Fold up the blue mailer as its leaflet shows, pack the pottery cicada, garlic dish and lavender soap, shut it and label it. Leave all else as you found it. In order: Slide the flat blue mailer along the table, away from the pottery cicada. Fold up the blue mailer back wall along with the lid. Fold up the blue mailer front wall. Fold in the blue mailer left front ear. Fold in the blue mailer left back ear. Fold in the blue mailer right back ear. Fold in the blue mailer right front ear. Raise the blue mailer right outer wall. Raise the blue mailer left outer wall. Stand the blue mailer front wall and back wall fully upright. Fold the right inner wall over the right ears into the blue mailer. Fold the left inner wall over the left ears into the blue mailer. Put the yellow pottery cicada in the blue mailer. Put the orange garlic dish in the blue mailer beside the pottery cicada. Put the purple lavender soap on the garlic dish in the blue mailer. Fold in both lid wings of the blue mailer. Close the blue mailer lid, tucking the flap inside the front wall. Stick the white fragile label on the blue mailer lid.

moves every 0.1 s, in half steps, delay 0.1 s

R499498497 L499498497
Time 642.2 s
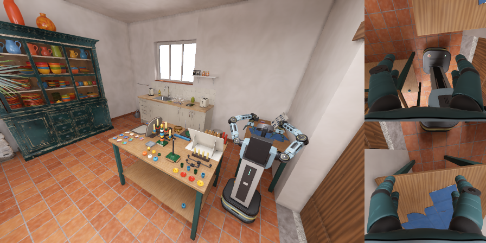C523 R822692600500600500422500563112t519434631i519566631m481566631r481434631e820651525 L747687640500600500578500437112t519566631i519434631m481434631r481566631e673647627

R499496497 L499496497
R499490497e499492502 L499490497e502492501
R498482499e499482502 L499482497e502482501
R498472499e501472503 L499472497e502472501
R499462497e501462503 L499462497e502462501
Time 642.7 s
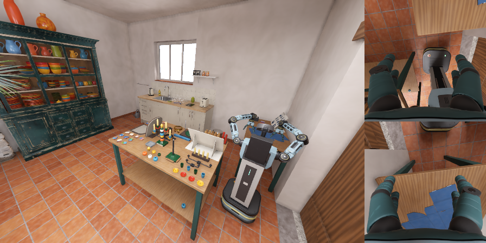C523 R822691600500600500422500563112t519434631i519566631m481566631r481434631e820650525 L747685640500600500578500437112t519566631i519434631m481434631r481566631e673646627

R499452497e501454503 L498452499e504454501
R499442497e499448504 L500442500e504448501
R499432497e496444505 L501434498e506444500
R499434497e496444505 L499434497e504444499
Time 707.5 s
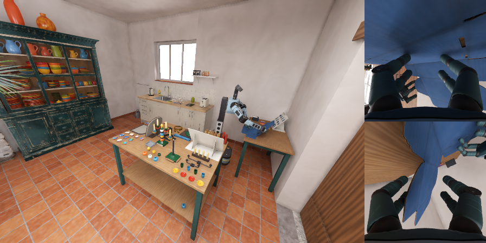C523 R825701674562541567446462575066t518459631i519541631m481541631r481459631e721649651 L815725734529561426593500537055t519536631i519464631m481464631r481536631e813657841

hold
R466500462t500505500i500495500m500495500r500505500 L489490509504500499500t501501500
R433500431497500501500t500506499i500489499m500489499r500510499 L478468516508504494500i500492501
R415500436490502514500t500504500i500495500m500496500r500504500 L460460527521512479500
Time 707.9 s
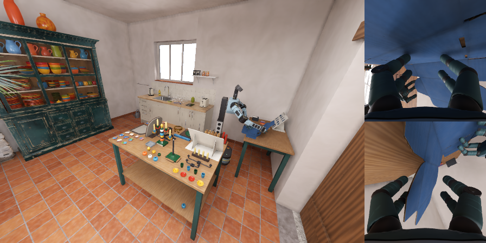C523 R825701673563540566446461575064t518460631i519541631m481540631r481460631e721649651 L815725734529561427593500537057t519536631i519463631m481464631r481536631e813657841

R417500470481502528500t500510499i500485498m500486498r500514498 L445464537535520461500i500502500e521468486
R431500514469502545500t500499500i500502500m500502500r500498500 L435480549548528446500t499500500i500506499e523478467
R442504545461502557500t500498500 L430490556557532438500e520492450
R451506562456502562500 L429496560560536435500i500504500e514504433
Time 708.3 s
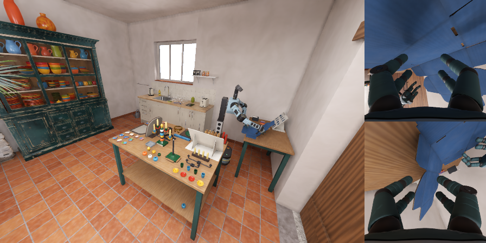C523 R811701666557554561452462579045t518468631i519529630m481530630r481470630e710642647 L807719740535567435594477526061t519537631i519460631m481464631r481536631e816652840

R456506568455506564500 L427496559562536433500
R468508570458514560500 L427498559563536432500
R481512569462524555500 L428502555560534433500
R503518572466536548500 L445522544551528444500e474552423
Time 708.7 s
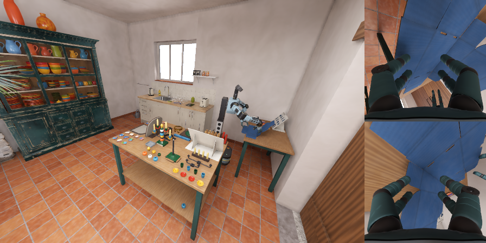C523 R803703676533584543468468589055t518464631i519536631m481535631r481464631e712633645 L796719750550572451579440492057t519537631i519464631m481464631r481536631e818654829

R520522577471548541500 L464544529538520459500e465556456
R535526582476558537500 L490564512522512475500e462554495
R545528585477566533500 L512568495e472540510
R549532584480570530500 L535546481
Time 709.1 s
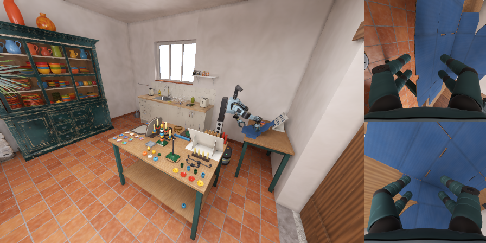C523 R804708688517596520499479598056t518464631i519536631m481536631r481464631e728632648 L789725755562567460558426466057t519537631i519464631m481464631r481536631e813663819

R550534582479570527500 L549516471
R543542572482562524500 L541498475
R534554559486550519500e588526575
R522572538491534510500
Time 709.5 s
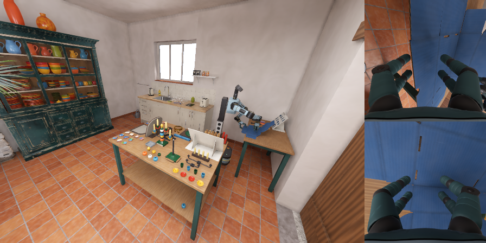C523 R813714701504600504540494592056t518464631i519536631m481536631r481464631e749635659 L796730752563567461556426464057t519537631i519464631m481464631r481536631e812664821

R511582520 L500498500
R501574509
R497554501 L500496500501500503500
R496530501 L503476497507500513500
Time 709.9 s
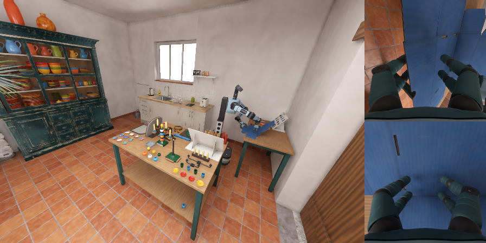C523 R816726706500600500553501585056t518464631i519536631m481536631r481464631e756641668 L797730751563567461557426464057t519537631i519464631m481464631r481536631e813663821

R496514499500500500500 L510452495516498524500
Ri500500501m500501501 L521440488522500532500
L526440483522500536500m500501500
R496514499 L532448476522500536500
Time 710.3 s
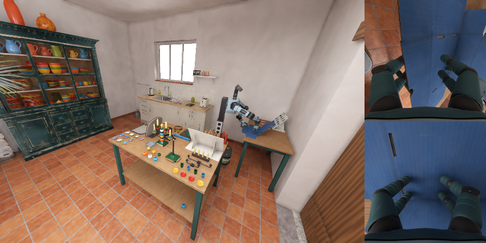C523 R816728706500600499553500585056t518464631i519536630m481535630r481464631e756643669 L798724751555576466564435460058t519537631i519462631m481462631r481536631e816658822

L537454474522500536500i500503499m500503500
Rt500500501r500501501 L545464470522500536500i500504499
Ri500501501 L550470467522500538500m500504500
Rm500502501 L555478465519500541500i500505500
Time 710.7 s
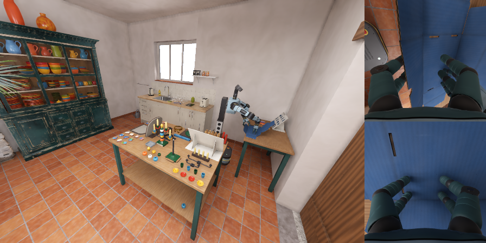C523 R816728706500600500553500585056t519464631i519536631m481535631r481463631e756643669 L803717747538590477576456452059t519537631i519462631m481462631r481536631e820650823

Ri500501501 L558486461514502542500m500505500
Rr500501500 L561496458508502542500
L562504456504502541500i500506500m500506500
L560516454501502538500i500506500m500506500
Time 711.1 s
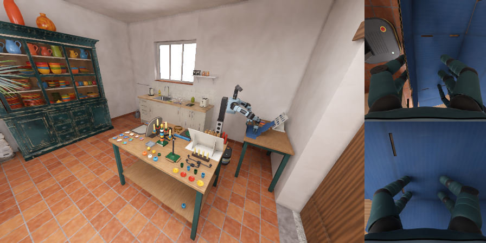C523 R816728706500600500554500584055t519464631i519536631m481535631r481464631e756643669 L812715742515598486583480448059t519537631i519462631m481462631r481536631e822645821

Rm500503501 L556524454501502532500i500506500m500506500
L540520466i500506500m500506500
L518510483
L484490510497498489500i500507500
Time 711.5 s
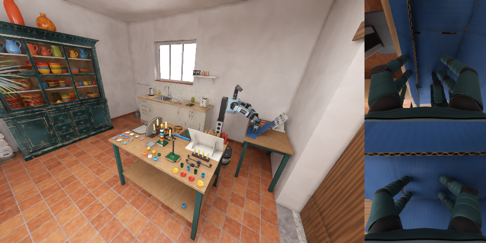C523 R816728706500600500553500584055t519464631i519536631m481535631r481464631e756643669 L820718735495599488585498447058t519537631i519462631m481465631r481536631e822646816

Ri500502501 L458478533496496474500i500507500m500503500
Rm500504500 L437478550496496459500m500502500
L433488555495498456500m500500499
Rr500501500 L456510560492500479500m500499500
